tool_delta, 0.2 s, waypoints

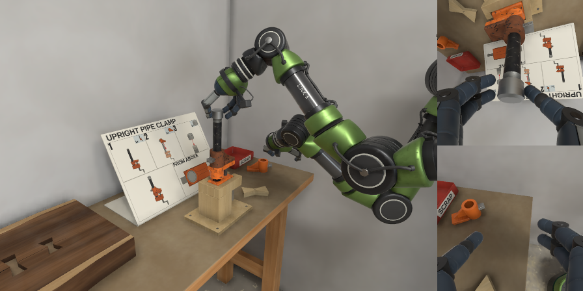R 249 383 992, 35 63 69, 91 -7 -40, 74, tips 0 -46 145, 12 45 147, -12 45 147. L 1 182 801, -29 80 53, -87 0 -49, 38, tips 0 28 145, 12 -28 147, -12 -27 147. Base. Camera 528, 0 33 94, 100 -1 0

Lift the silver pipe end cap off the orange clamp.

R500500500501501500501t500500500i500499500m500499500 L499502501537499549501t500500500i500500500m500499500 B500500500
